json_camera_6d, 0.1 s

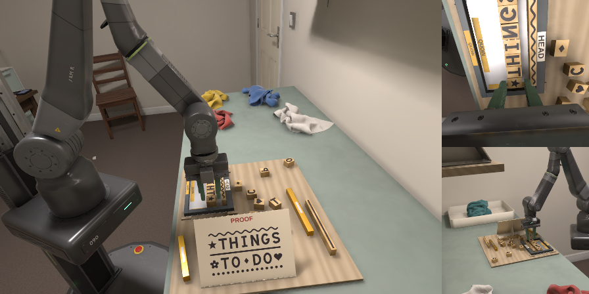R -29 134 676, 9 85 52, 99 -11 2, 33. Base. Camera 519, -9 -84 -53
{"arm": {"position": [-0.029, 0.134, 0.676], "rotation": [-0.072, -0.511, 0.857, 0.994, -0.111, 0.017], "gripper": 0.033}, "base": [0.000, 0.000, 0.000]}

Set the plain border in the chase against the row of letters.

{"arm": {"position": [-0.003, 0.124, 0.659], "rotation": [-0.068, -0.511, 0.857, 0.994, -0.110, 0.013], "gripper": 0.033}, "base": [0.000, 0.000, 0.000]}
